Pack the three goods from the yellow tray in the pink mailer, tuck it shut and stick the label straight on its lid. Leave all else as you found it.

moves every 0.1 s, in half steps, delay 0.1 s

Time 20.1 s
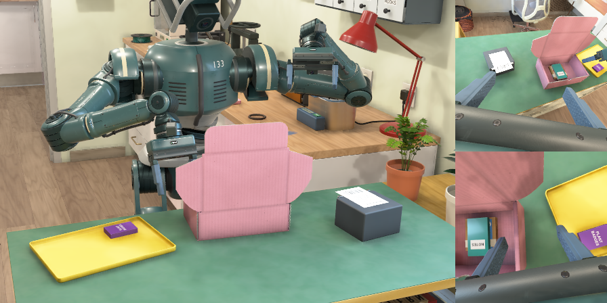C520 R474658609521589460410502457080e398635652 L563607678490556417401503514110e611629757

R390514484502490501500
R390512484502494504500
R399522485502496504500
R414534487502496504500
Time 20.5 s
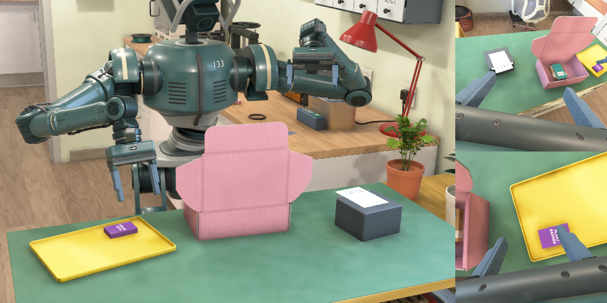C520 R451661606522590462413501452080e379633662 L563607678490556417401503514110e611629757

R449542492502498504500
R480538497
R498524499
hold
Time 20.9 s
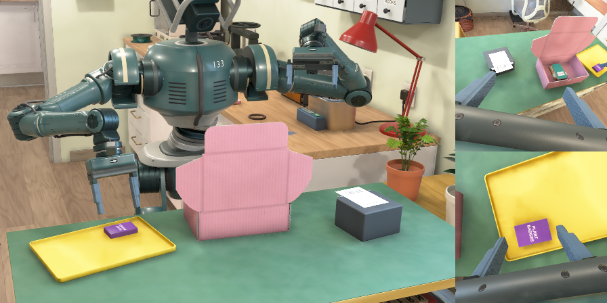C520 R441669605521591463413500450080e371633669 L563607678491556417401503514110e611629757

hold
hold
R502514497500498500500
R504530493500496500500
R505540491
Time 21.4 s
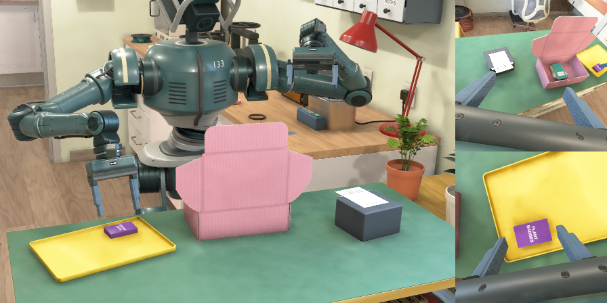C520 R442670604521591463413500450080e371634669 L563607678491556417401503514110e611629757

R504540493500498500500
R504534498
R500526500
R500514500
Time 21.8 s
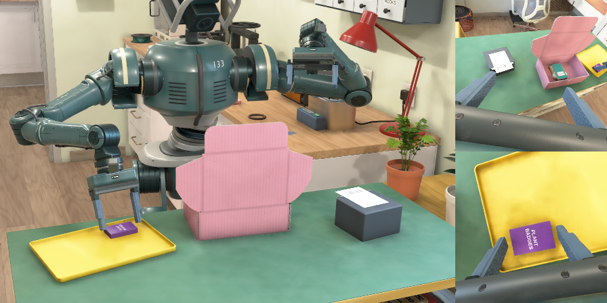C520 R442678603522591464414500448080e372637669 L563607678491556417401503514110e611629757

hold
hold
R500500500500500500497
R500500500500500500496
